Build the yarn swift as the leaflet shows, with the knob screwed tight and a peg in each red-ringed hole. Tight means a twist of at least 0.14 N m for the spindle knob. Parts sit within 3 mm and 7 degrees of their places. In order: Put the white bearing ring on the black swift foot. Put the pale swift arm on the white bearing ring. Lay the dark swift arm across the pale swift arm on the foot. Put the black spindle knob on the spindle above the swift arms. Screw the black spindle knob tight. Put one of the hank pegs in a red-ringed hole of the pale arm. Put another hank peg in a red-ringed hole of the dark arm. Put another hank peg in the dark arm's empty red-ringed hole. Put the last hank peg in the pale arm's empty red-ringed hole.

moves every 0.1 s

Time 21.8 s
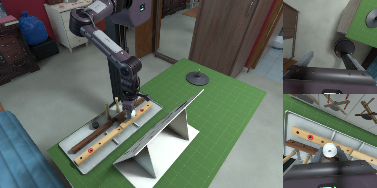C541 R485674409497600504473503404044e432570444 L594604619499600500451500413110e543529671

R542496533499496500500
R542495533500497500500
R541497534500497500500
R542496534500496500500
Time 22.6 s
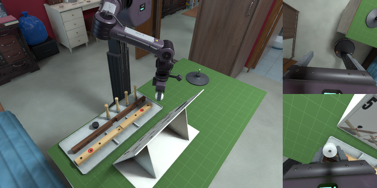C541 R521671437496600501483500401044e456572439 L594604619499600500451500413110e543528671

R542496532500496500500e544501501
R542496532499497500500
R542495533499497500500
R541495533499496500500
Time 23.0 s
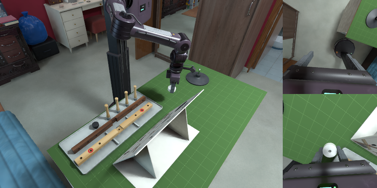C541 R540669451496600500488499401044e475573441 L595604619499600500451500413110e542529671

R541496534499496500500e548501515
R540496534500496499500e547493517
R539496536500496499500e546487521
R536494537500495499500e545489524
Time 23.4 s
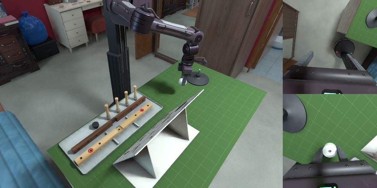C541 R561668469496600499496499400044e496570449 L595604619499600500451500413110e542529671

R536493538500494499500
R534495540500494498500e539496528
R533495541501494498500e537493531
R534494540501494498500e534496534
